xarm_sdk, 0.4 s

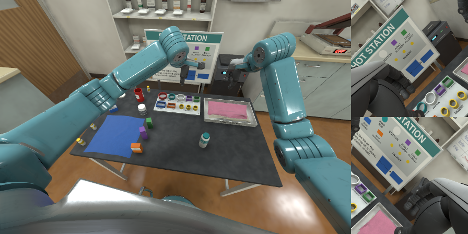R 618 -120 296, 11 2 -99, 98 17 11, 35, tips 15 22 124, 21 72 125, 4 72 125. L 599 84 296, 11 0 -99, -99 0 -11, 35, tips 15 -22 124, 21 -72 126, 4 -72 125. Base. Camera 125 16 609, 61 14 -78, 22 -98 0
right.set_servo_cartesian([617.7, -120.3, 296.4, 173.8, -0.3, 99.7])
right.set_gripper_position(307)
right.move_thumb(15.1, 22.1, 124.2)
right.move_index(21.3, 71.8, 125.2)
right.move_middle(4.2, 71.9, 125.2)
left.set_servo_cartesian([599.1, 84.0, 295.7, -173.9, -0.1, -89.9])
left.set_gripper_position(307)
left.move_thumb(14.7, -21.9, 124.2)
left.move_index(21.3, -71.6, 125.6)
left.move_middle(3.8, -71.6, 125.4)
base.move(0.0, 0.0, 0.0)

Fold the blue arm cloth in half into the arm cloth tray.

right.set_servo_cartesian([617.5, -119.7, 296.8, 173.8, -0.2, 99.7])
right.set_gripper_position(309)
right.move_thumb(15.3, 22.4, 124.3)
right.move_index(21.3, 71.2, 125.2)
right.move_middle(4.2, 71.3, 125.1)
left.set_servo_cartesian([598.9, 84.6, 295.9, -173.8, -0.1, -89.9])
left.set_gripper_position(305)
left.move_thumb(15.0, -22.3, 124.2)
left.move_index(21.2, -71.7, 125.6)
base.move(-21.6, 121.7, 0.2)
